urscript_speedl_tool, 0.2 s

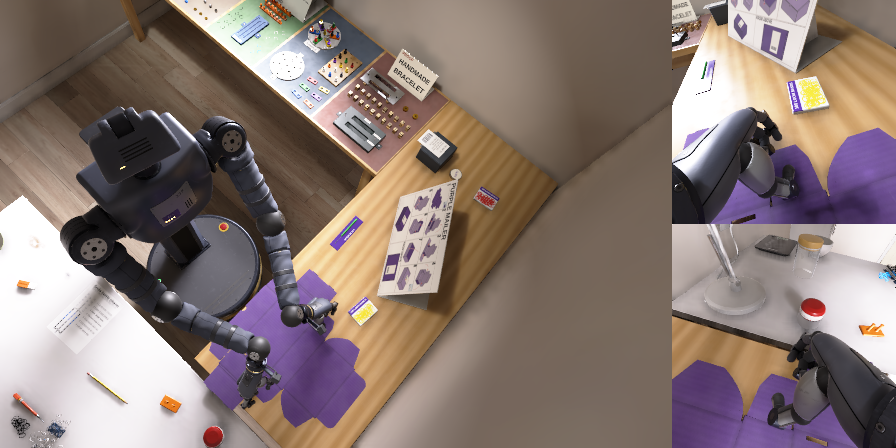R -79 1644 0, 37 89 -26, -70 9 -71, 31, tips 16 14 108, 16 78 108, 6 43 75, -10 40 66, -22 39 60. L 144 1670 255, 30 90 -31, -60 -7 -79, 23, tips 16 -20 109, 16 -73 108, 6 -43 73, -10 -40 65, -21 -39 59. Base. Camera 1683, 10 93 35, 99 -10 0

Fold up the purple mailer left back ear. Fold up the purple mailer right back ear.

speedl(in_tool([-0.032, 0.016, 0.079, -0.05, -0.08, -0.02]), a=5) # right
rq_move(197) # right
set_thumb([-0.001, 0.036, -0.001]) # right
set_index([0.002, -0.039, -0.010]) # right
set_middle([0.000, -0.002, -0.012]) # right
set_ring([-0.001, 0.000, -0.011]) # right
set_little([0.003, 0.000, -0.010]) # right
speedl(in_tool([-0.028, -0.007, 0.059, 0.02, -0.01, 0.01]), a=5) # left
rq_move(182) # left
set_thumb([0.000, 0.000, 0.000]) # left
set_index([0.000, 0.000, 0.000]) # left
set_middle([0.000, 0.000, 0.000]) # left
set_ring([0.000, 0.000, 0.000]) # left
set_little([0.000, 0.000, 0.000]) # left
set_base([0.000, 0.000, 0.00])
